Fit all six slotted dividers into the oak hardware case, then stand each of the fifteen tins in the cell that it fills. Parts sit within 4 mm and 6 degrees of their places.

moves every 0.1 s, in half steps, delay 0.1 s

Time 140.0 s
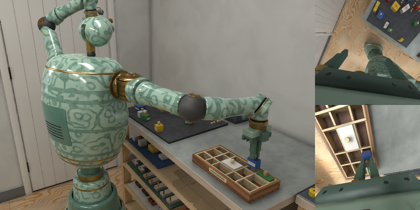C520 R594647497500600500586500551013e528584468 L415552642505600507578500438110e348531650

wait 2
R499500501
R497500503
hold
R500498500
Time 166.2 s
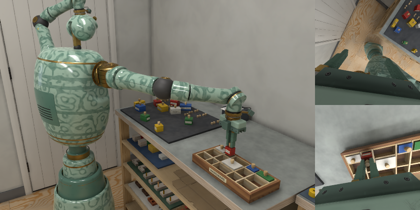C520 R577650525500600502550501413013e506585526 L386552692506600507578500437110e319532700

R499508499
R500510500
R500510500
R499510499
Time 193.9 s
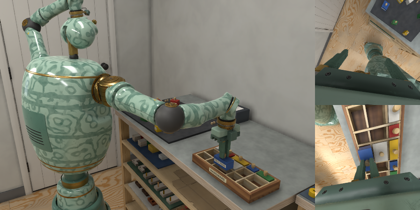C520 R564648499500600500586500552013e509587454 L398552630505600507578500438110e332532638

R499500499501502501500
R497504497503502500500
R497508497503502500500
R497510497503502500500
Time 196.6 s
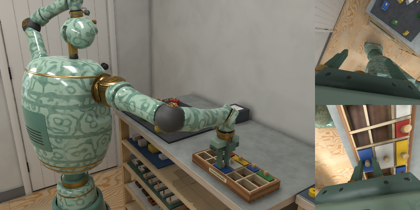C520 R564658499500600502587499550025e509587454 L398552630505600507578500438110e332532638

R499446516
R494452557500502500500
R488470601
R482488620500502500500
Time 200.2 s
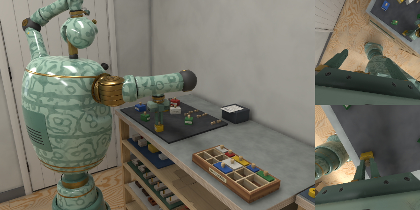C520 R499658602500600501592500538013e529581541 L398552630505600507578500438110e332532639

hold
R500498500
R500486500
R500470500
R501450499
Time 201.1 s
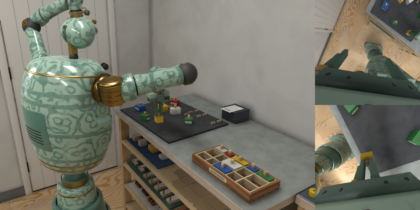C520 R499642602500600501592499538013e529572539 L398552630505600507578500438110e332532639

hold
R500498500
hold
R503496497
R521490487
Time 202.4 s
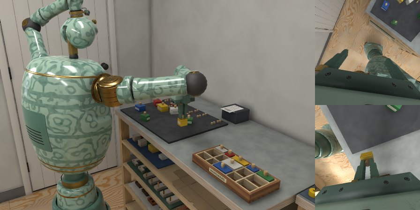C520 R533639573500600501590500543013e534575502 L398552630506600507578500438110e332532639

R568498394497496500500
R561498390497494500500
R555500388
R548500384499496499500
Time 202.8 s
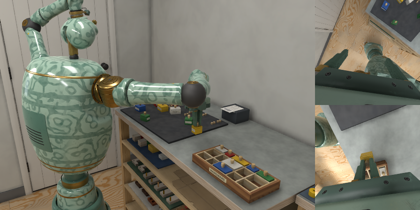C520 R547639550500600501589500546013e528580480 L398552630506600507578500438110e332532638

R540498381497496500500
R532500377497496500500
R525504379497496500500
R517516393497496500500
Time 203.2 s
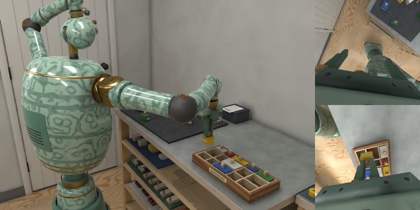C520 R555639521500600500587500550013e517586462 L398552630505600507578500438110e332532638

R510528416
R504536452500498500500
R502536483
R500524497
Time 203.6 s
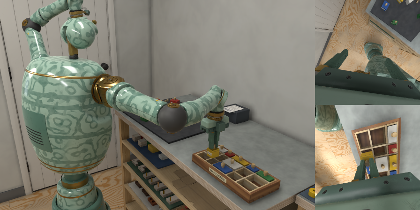C520 R556647512500600500586500551013e511588456 L398552630505600507578500438110e332532638

hold
hold
hold
hold
R499504501
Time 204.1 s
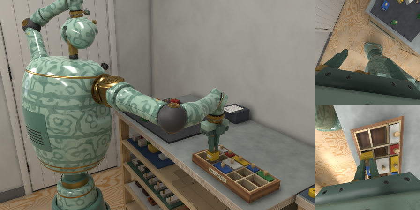C520 R556647512500600500586500551013e511588456 L398552630505600507578500438110e332532638

R499508501500502500500
R499510501
R500510500
R499510499
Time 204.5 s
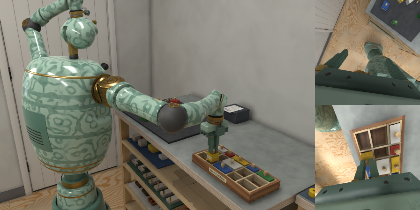C520 R556649512500600500587500550013e512588456 L398552630505600507578500438110e332532638

R499510499
R499510499
R500510500
R500510500
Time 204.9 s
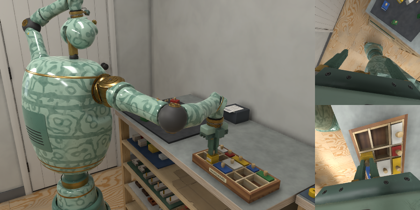C520 R555652512500600500587500550013e512588456 L398552630505600507578500438110e332532638

R500510500
R499510499
R499510499
R500510500
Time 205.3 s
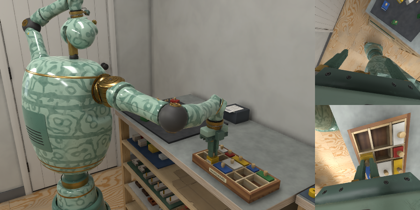C520 R555654512500600500587500550013e512588457 L398552630505600507578500438110e332532638

R500510500
R500510500
R499510499
R499508499
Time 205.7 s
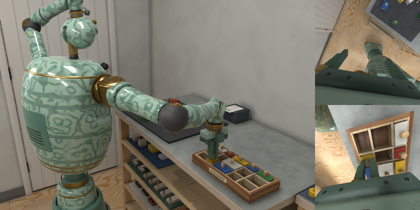C520 R556657512500600500587500550013e512588457 L398552630505600507578500438110e332532638

R500504500
R500502500499500499513
hold
R499500501500500500500
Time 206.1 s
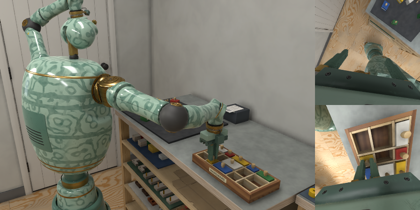C520 R556658512500600500587500550026e512588457 L398552630505600507578500438110e332532638

hold
hold
hold
R497472503
R498446514
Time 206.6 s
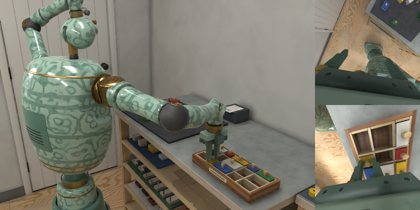C520 R555656513500600500587500550026e512588457 L398552630505600507578500438110e332532638

R492452555500496500500
R485470598500494500500
R480486621500494500500
R475496624500492500500e560476583
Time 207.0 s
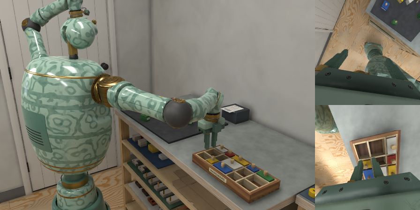C520 R553648531500600499585500553026e521585467 L398552630505600507578500438110e332532638

R466498622501492501500e554470591
R463498619503492500500e544470593
R459500618501492499500
R453500618500492500500
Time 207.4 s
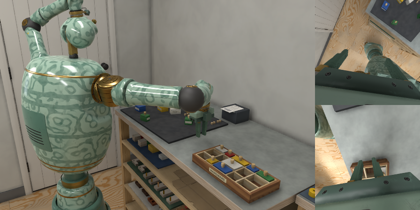C520 R545648557500600499581500558026e531579489 L398552630505600508578500438110e332532639

R449500616501492501500
R443498614503492500500
R439498610503492500500
R435498609503492500500e496486611
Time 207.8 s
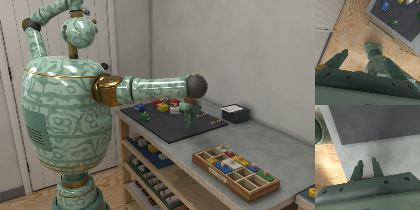C520 R534648579500600499578501562026e535576513 L398552630505600508578500438110e332532639

R432500606503492500500e487484608
R427498605503492500500e478490608
R424500599503492500500e473502603
R419498596503492500500e464500600
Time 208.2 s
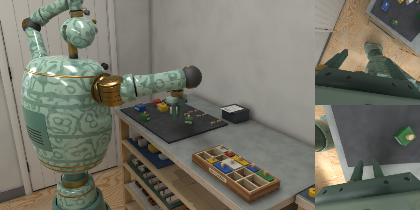C520 R517649605500600499574501567026e530574537 L398552630505600507578500438110e332532639

R416498594501492501500
R411498590500492500500
R407500585501492499500
R407498583503492500500
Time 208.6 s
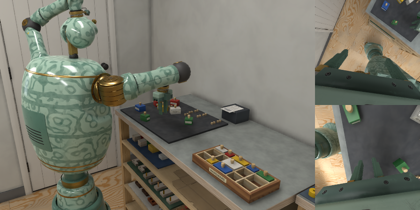C520 R500649622500600499570501571026e518575559 L398552630505600507578500438110e332532639

R412500571503494500500
R424502558503494500500
R445506542
R466510525503496500500
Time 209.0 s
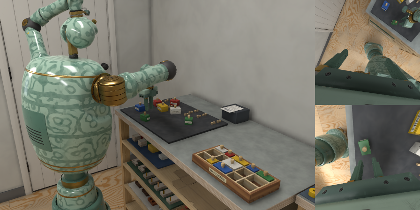C520 R482649637500600499567501575026e505578573 L398552630505600507578500438110e332532639

R483506512
hold
hold
hold
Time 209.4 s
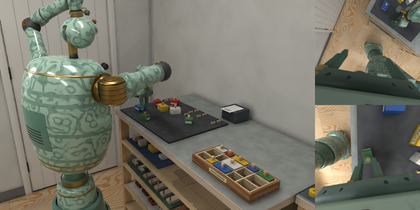C520 R478650639500600500566500575026e504579574 L398552630505600507578500438110e332532639

R504510498500502500500
R506520497500504500500
R506528497
R501532499
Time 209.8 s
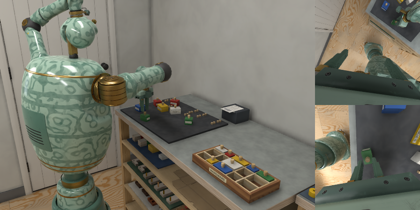C520 R479653639500600500567500574026e504581574 L398552630505600507578500438110e332532639

R499522499
R499512499e497502503
Re499496501
hold
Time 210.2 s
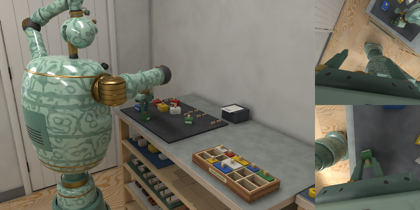C520 R479658639500600500567500574026e504583575 L398552630505600507578500438110e332532639

hold
R501500499500500500474
hold
hold
hold
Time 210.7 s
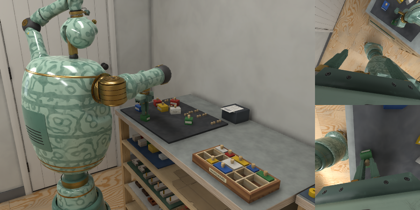C520 R479658639500600500567500574013e504583574 L398552630505600507578500438110e332532639

R500496500
R500486500
R500472500
R499448499
R499430499
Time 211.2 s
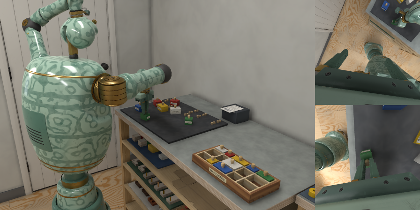C520 R479654639500600500567500574013e504579574 L398552630505600507578500438110e332532639

R499438499
R500456500
R500476500
R500490500
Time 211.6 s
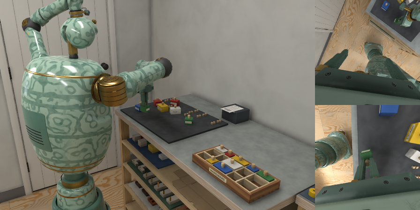C520 R479642639500600500567500574013e505573573 L398552630505600507578500438110e332532639

hold
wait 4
R500500497
hold
hold
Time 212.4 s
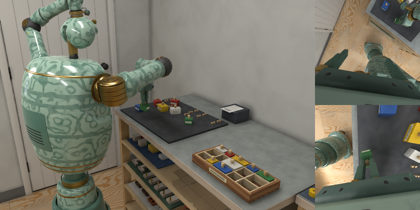C520 R479642639500600500567500574013e505573573 L398552630505600507578500438110e332532639

hold
R519490485500494500500
R544480467500488500500
R570484448500480500500e555488447
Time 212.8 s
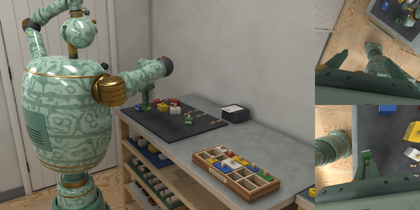C520 R484640635500600500563500577013e509572569 L398553631506600507578500438110e332532639

R588492432499474501500e565496430
R593496423499472501500e568506418
R593498420499470499500e561508414
R592500416499470499500e553508410
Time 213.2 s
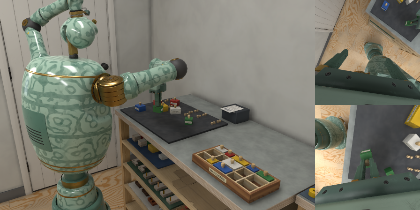C520 R504639620500600501546499589013e524572551 L398553630505600507578500438110e332532639

R590500412497470500500
R586500408497470500500
R583500405497470500500
R581500404497470500500
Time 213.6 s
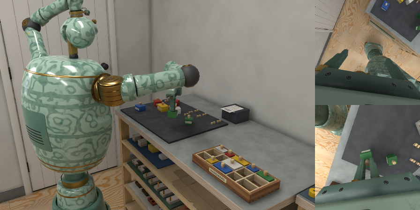C520 R523639600500600501524500597013e533575529 L398552630506600507578500438110e332532639

R578500401499470499500
R574498400500470500500
R570498398499470501500
R568500394497472500500
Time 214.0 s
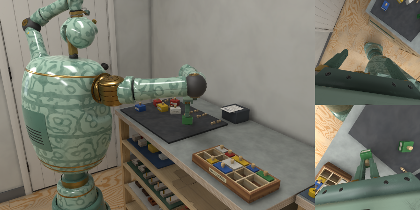C520 R539639578500600501501499600013e535579506 L398552630506600507578500438110e332532639

R564500393497472500500
R560500392497470500500
R558498388500470500500
R555498388500470500500
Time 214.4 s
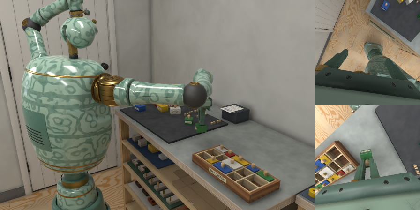C520 R553639554500600501479499598013e530582486 L398552630505600507578500438110e332532639

R551500386497470500500
R545500387497472500500
R541504388500472500500
R535516401500474500500
